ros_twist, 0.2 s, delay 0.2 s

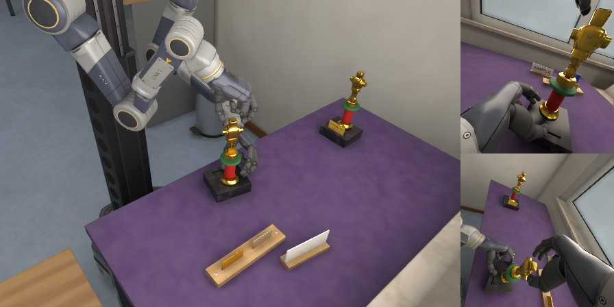R 440 -2 260, 0 -1 -100, 69 73 -1, 38, tips 15 20 125, 24 73 125, 6 73 126, -10 40 64, -22 40 58. L 427 33 50, 25 -79 -56, -97 -22 -12, 51, tips 15 -14 124, 24 -80 126, 6 -80 125, -10 -40 66, -21 -39 60. Base. Camera 909 -579 774, -48 59 -65, 75 66 5

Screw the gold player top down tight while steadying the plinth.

right_twist: {linear: {x: 0.003, y: 0.001, z: 0.002}, angular: {x: 0.01, y: -0.02, z: 1.33}}
right_gripper: {position: 0.038}
right_thumb: {thumb_x: 0.000, thumb_y: 0.000, thumb_z: 0.000}
right_index: {index_x: 0.000, index_y: 0.000, index_z: 0.000}
right_middle: {middle_x: 0.000, middle_y: 0.000, middle_z: 0.000}
right_ring: {ring_x: 0.000, ring_y: 0.000, ring_z: 0.000}
right_little: {little_x: 0.002, little_y: -0.002, little_z: 0.005}
left_twist: {linear: {x: 0.000, y: 0.000, z: 0.000}, angular: {x: 0.00, y: 0.00, z: 0.00}}
left_gripper: {position: 0.052}
left_thumb: {thumb_x: -0.005, thumb_y: 0.006, thumb_z: 0.001}
left_index: {index_x: 0.000, index_y: 0.000, index_z: 0.000}
left_middle: {middle_x: 0.000, middle_y: 0.000, middle_z: 0.000}
left_ring: {ring_x: 0.000, ring_y: 0.000, ring_z: 0.000}
left_little: {little_x: 0.000, little_y: 0.000, little_z: 0.000}
cmd_vel: {linear: {x: 0.000, y: 0.000}, angular: {z: 0.00}}
